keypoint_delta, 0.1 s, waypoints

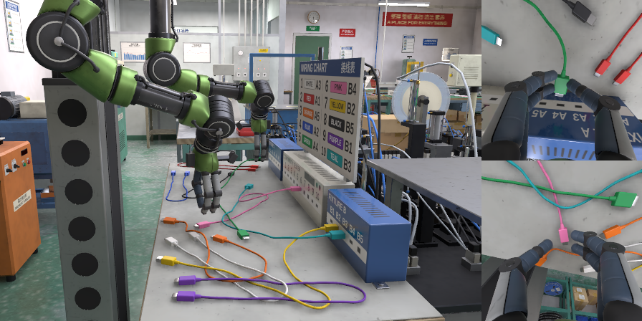R -88 326 964, -1 100 0, 49 0 -87, 28, tips 0 -23 145, 12 22 147, -12 22 147. L 67 308 1454, 1 100 -6, -9 6 99, 15, tips 0 16 144, 12 -15 146, -12 -17 146. Base. Camera 383, 0 22 98, 100 0 0

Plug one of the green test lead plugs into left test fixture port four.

R500501501499499504503499496t500500500i500500500m500500500 L519510506502499484502501512t500475488i500525488m500525489 B500500500
